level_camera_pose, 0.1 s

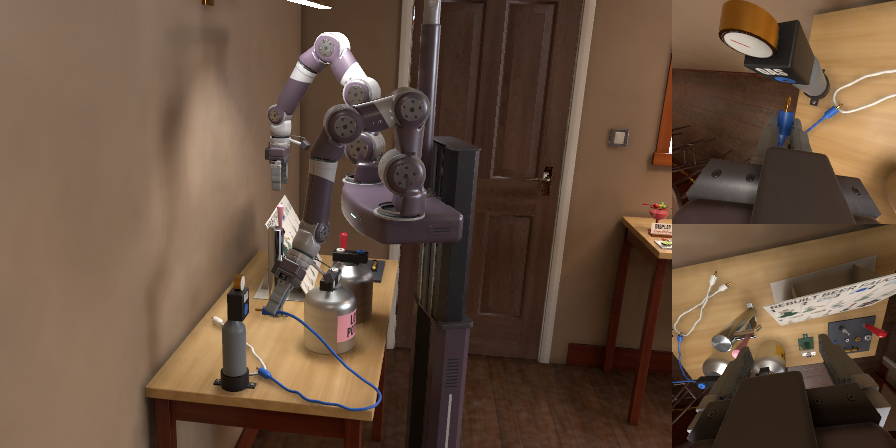R -171 468 2081, 0 100 0, 13 0 99, 94. L -138 650 1483, -43 81 -40, 12 50 86, 19. Base. Camera 865, 1 28 96, 100 -3 0
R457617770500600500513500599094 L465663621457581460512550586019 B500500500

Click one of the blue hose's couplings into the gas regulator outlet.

L465663621457581460512550586000
